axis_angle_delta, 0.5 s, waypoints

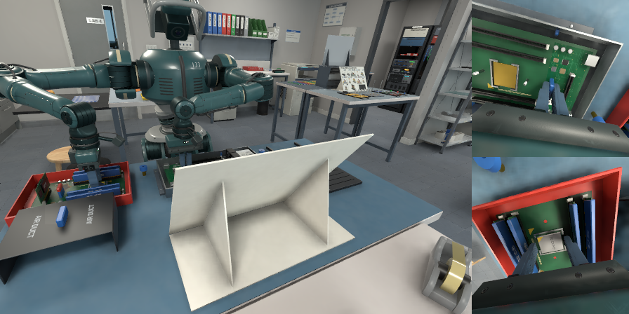R 378 -333 29, 0 -1 -100, 100 0 0, 53. L 397 -65 35, 0 0 -100, 0 -100 0, 7. Base. Camera 1068 -214 419, -80 40 -44, 43 90 5

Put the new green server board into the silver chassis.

right position: 0.0 0.0 -0.9
left position: 0.0 0.0 0.1; rotation: 0.94 0.34 -0.04 0.2; gripper: 0.0
base: 0.0 0.0 0.0
